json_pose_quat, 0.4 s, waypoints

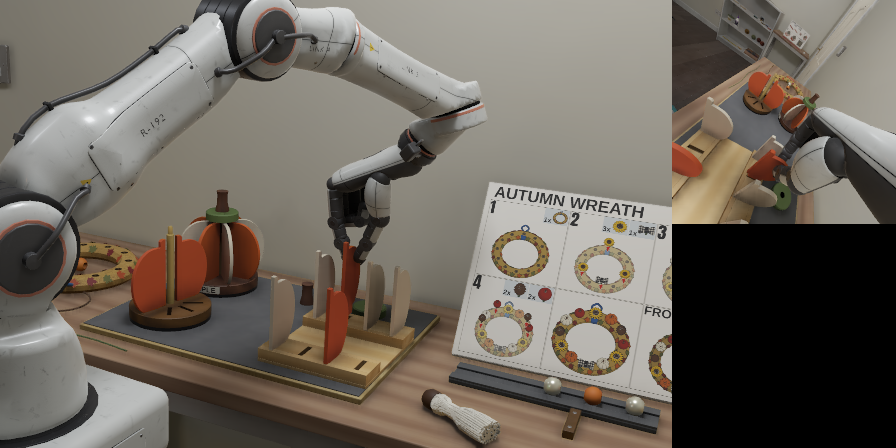R 701 -78 951, 0 5 -100, 5 100 5, 0, tips 21 55 176, 24 77 178, 9 62 93, -14 58 83, -30 58 75. Base. Camera -471 -625 1365, 86 43 -27, 46 -89 5
{"arm": {"position": [0.701, -0.078, 0.951], "rotation": [0.002, -0.023, -0.999, -0.024], "gripper": 0.000, "thumb": [0.021, 0.055, 0.176], "index": [0.024, 0.077, 0.178], "middle": [0.009, 0.062, 0.093], "ring": [-0.014, 0.058, 0.083], "little": [-0.030, 0.058, 0.075]}, "base": [0.000, 0.000, 0.000]}

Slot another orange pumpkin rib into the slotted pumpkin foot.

{"arm": {"position": [0.701, -0.060, 1.010], "rotation": [-0.013, 0.044, -0.999, 0.017], "thumb": [0.023, 0.069, 0.171], "index": [0.026, 0.062, 0.173], "middle": [0.009, 0.063, 0.090], "ring": [-0.015, 0.059, 0.079], "little": [-0.030, 0.059, 0.073]}}
